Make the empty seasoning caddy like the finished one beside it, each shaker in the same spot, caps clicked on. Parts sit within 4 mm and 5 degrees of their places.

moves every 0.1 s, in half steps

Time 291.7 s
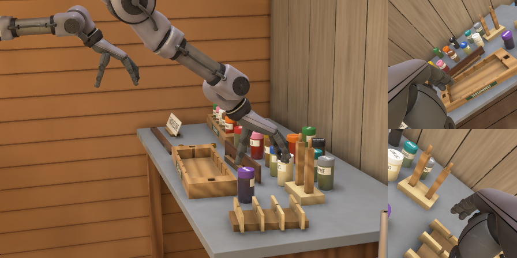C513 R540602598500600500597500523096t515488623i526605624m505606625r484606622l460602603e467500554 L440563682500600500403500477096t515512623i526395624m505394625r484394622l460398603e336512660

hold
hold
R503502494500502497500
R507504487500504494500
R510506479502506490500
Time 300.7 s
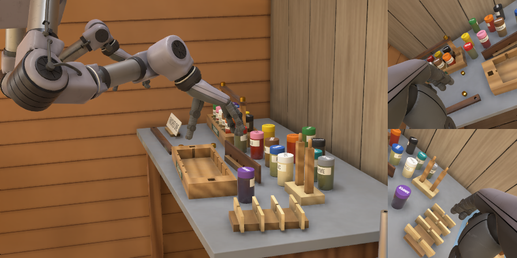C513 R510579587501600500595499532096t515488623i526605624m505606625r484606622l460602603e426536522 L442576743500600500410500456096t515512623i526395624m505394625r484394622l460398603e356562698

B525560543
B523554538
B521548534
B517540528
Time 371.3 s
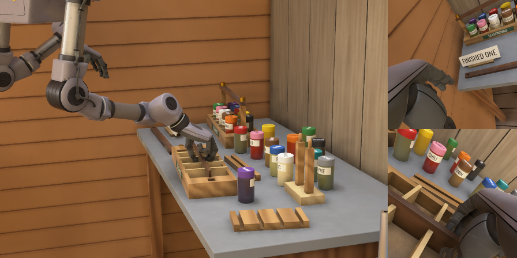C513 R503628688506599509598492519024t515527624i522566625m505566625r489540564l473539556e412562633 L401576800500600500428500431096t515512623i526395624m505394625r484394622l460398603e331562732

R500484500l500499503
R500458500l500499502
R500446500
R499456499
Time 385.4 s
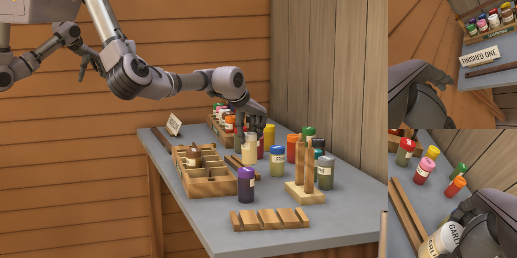C513 R538606671501600500570499571040t515518624i523574626m505573625r488542557l472539552e458548605 L401576800500600500428500431096t515512623i526395624m505394625r484394622l460398603e331562732

R406462535501490501500r500501499l500501499
R407460534500490503500
R407462534500490503500
R406462535501490501500
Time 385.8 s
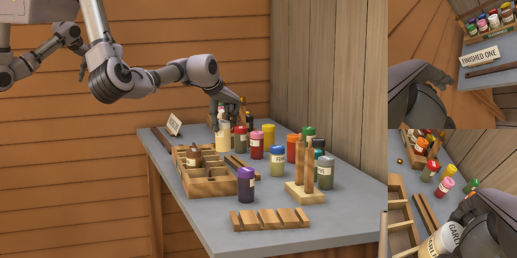C513 R518598679501600500565500576040t515518624i523574626m505573625r488543556l472540551e448550601 L401576800500600500428500431096t515512623i526395624m505394625r484394622l460398603e331562732

R406466535500490500500
R410472534499490501500
R413480534500490503500
R436490526501492501500
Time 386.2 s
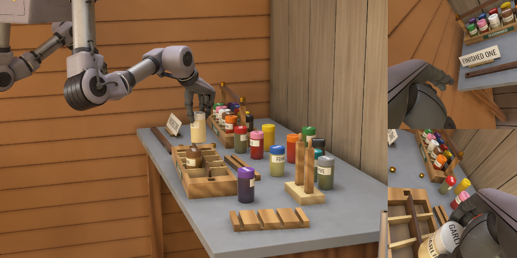C513 R499592685501600500560500580040t515518624i523574626m505573625r488543556l472540551e430556608 L400576800500600500428500431096t515512623i526395624m505394625r484394622l460398603e332562732

R456498518
R480500508
R494500503499498501500
R500500500
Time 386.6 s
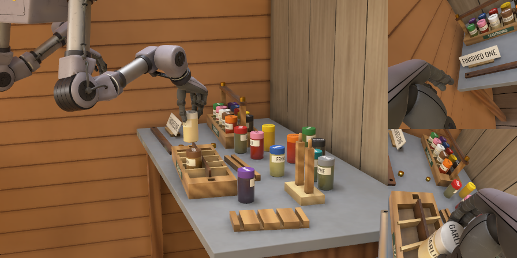C513 R495592687500600500559500581040t515518624i523574626m505573625r488543556l472540551e423558614 L401576800500600500428500431096t515512623i526395624m505394625r484394622l460398603e331562732

hold
R500504500
R500520500501500501500
R501538499503502503500
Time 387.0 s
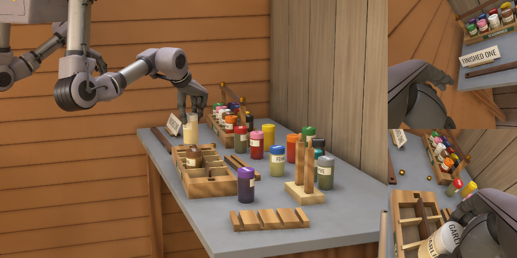C513 R495595687500600500559500581040t515518624i523574626m505573625r488543556l472540551e423558614 L401576800500600500428500431096t515512623i526395624m505394625r484394622l460398603e331562732

R500552500
R500560500
R499564501
R500564500
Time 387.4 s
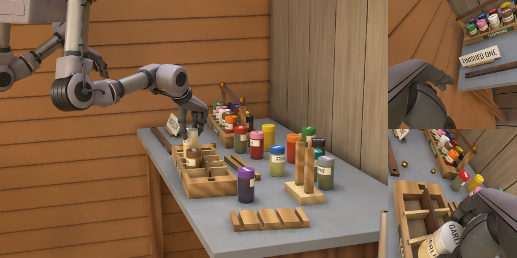C513 R495608687499600501559500581040t515518624i523574626m505573625r488543556l472540551e420559615 L400576800500600500428500431096t515512623i526395624m505394625r484394622l460398603e331562732

R500556500
R500550500
R500536500
R500526500
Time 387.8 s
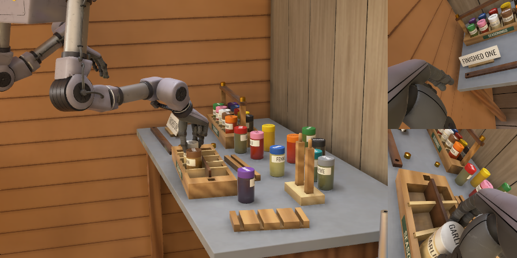C513 R495618687499600501559500581040t515518624i523574626m505573625r488543556l472540551e419560618 L401576800500600500428500431096t515512623i526395624m505394625r484394622l460398603e331562732

R500516500
R500510500
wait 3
Rt501512498i499494499m500495499
Rt500501500i500499500m500499500
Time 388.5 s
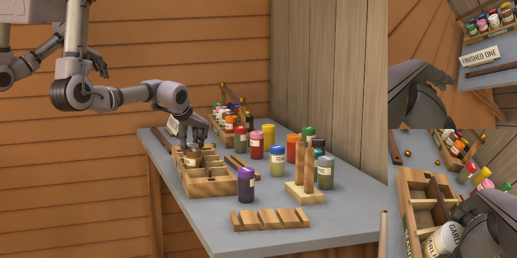C513 R495619687499600501559500581041t515518624i523574626m505573625r488543556l472540551e419560618 L401576800500600500428500431096t515512623i526395624m505394625r484394622l460398603e331562732

Rt500499500i500501500m500501500
hold
Rt500501500i500501500m500501500
Rt500499500i500501500m500501500
Rt500496500i501505500m500505500
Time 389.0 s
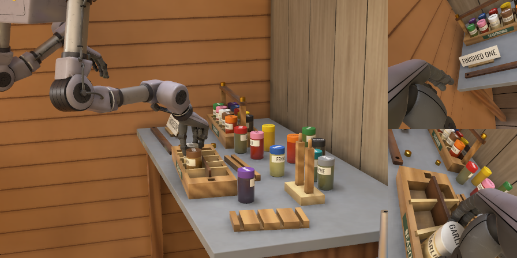C513 R495619687499600501559500581046t514515624i523576626m505576625r488543556l472540551e419560618 L401576800500600500428500431096t515512623i526395624m505394625r484394622l460398603e331562732

Rt501492500i501509500m500508500r500498505l500499504
Ri501509500m500509500r500497506
Rt500496500r500498507l500499505
Rt500499500i500502500r500499505l500499504
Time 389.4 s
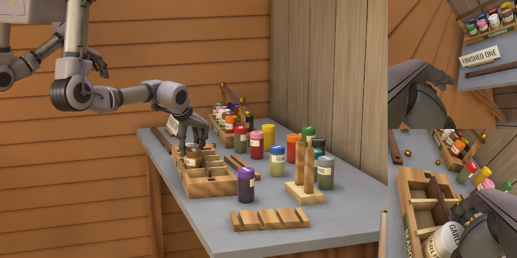C513 R495619687499600501559500581062t515508624i524585626m505585625r489540563l473539556e419560618 L401576800500600500428500431096t515512623i526395624m505394625r484394622l460398603e331562732

Rr500500504l500499504
R500482500t500501500
R500448500
R510430507
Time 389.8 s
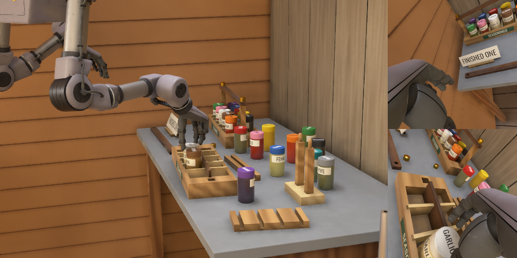C513 R495612687499600501559500581062t515508624i524586626m505585625r489540566l473538559e419559617 L401576800500600500428500431096t515512623i526395624m505394625r484394622l460398603e331562732

R525434517500498500500
R545454535500496500500
R564482552500496500500
R577502562500494500500
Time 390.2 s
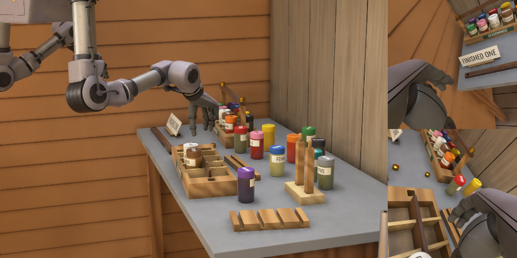C513 R506605695499600501557500582062t515508624i524586626m505585625r489540566l473538559e428562623 L400576800500600500428500431096t515512623i526395624m505394625r484394622l460398603e331562732

R582508565500494500500
R585510565500494500500
R582510565499496499500
R582512565500496497500
